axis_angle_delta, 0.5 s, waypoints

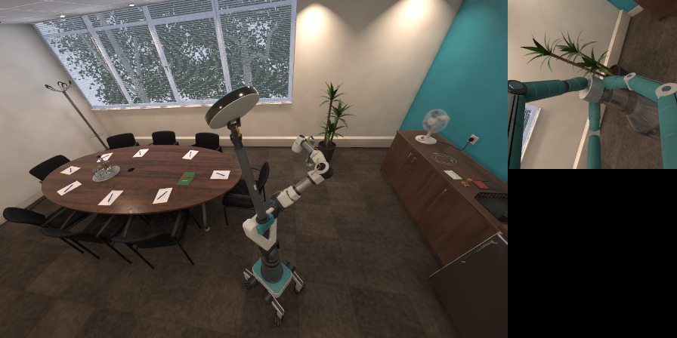R 247 -917 444, 3 -97 -26, -1 26 -97, 23, tips 0 -12 198, 14 12 199, -18 14 199. Base. Camera -395 414 1298, 58 -51 -63, -71 -70 -9

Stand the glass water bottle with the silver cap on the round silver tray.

position: 0.0 0.1 0.3; rotation: -0.85 0.42 0.30 0.1; gripper: 4.5; thumb: 0.1 2.4 -0.9; index: -5.0 -3.1 -3.4; middle: 4.9 -2.7 -2.9
base: -0.6 11.0 3.4
